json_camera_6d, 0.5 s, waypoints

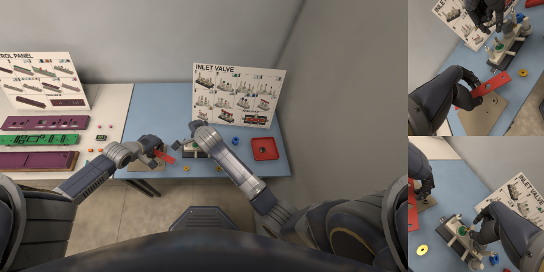R -37 8 765, -2 43 90, -30 -86 41, 7, tips 15 31 124, 15 63 125, 6 42 73, -10 41 65, -22 39 59. L -208 72 774, 0 47 88, -42 80 -43, 22, tips 13 -26 124, 24 -63 125, 5 -64 125, -10 -43 56, -22 -42 51. Base. Head 0 62. Camera 817, 0 -47 -88
{"right": {"position": [-0.037, 0.008, 0.765], "rotation": [-0.954, 0.262, -0.144, -0.299, -0.862, 0.410], "gripper": 0.007, "thumb": [0.015, 0.031, 0.124], "index": [0.015, 0.063, 0.125], "middle": [0.006, 0.042, 0.073], "ring": [-0.010, 0.041, 0.065], "little": [-0.022, 0.039, 0.059]}, "left": {"position": [-0.208, 0.072, 0.774], "rotation": [0.906, 0.375, -0.197, -0.424, 0.799, -0.427], "gripper": 0.022, "thumb": [0.013, -0.026, 0.124], "index": [0.024, -0.063, 0.125], "middle": [0.005, -0.064, 0.125], "ring": [-0.010, -0.043, 0.056], "little": [-0.022, -0.042, 0.051]}, "base": [0.000, 0.000, 0.000], "head": [0.000, 1.081]}

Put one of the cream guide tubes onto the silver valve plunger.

{"right": {"position": [0.008, 0.021, 0.738], "rotation": [-1.000, 0.024, -0.021, -0.030, -0.892, 0.450], "gripper": 0.008, "thumb": [0.015, 0.031, 0.124], "index": [0.015, 0.063, 0.125], "middle": [0.006, 0.043, 0.074], "ring": [-0.010, 0.040, 0.066], "little": [-0.021, 0.039, 0.059]}, "left": {"position": [-0.217, 0.032, 0.746], "rotation": [0.827, 0.497, -0.262, -0.562, 0.730, -0.389], "gripper": 0.008, "thumb": [0.016, -0.050, 0.116], "index": [0.022, -0.052, 0.121], "middle": [0.005, -0.051, 0.120], "ring": [-0.010, -0.043, 0.056], "little": [-0.022, -0.042, 0.051]}, "base": [0.000, 0.000, 0.000], "head": [-0.003, 1.080]}
